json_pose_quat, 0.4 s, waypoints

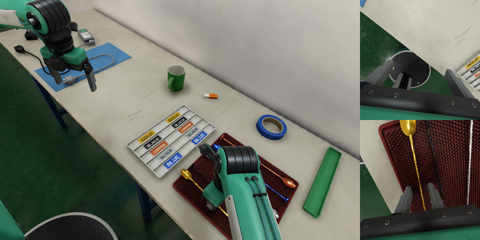R 495 -395 38, -1 0 -100, 99 -15 -1, 34. L 460 146 182, 0 1 -100, 43 -91 -1, 110. Camera 242 -412 614, 55 37 -75, 62 -79 7
{"right": {"position": [0.495, -0.395, 0.038], "rotation": [0.004, -0.759, -0.651, 0.003], "gripper": 0.034}, "left": {"position": [0.460, 0.146, 0.182], "rotation": [0.003, -0.976, -0.218, -0.001], "gripper": 0.110}}

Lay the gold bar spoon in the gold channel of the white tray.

{"right": {"position": [0.495, -0.395, 0.025], "rotation": [0.003, -0.759, -0.651, 0.003]}}
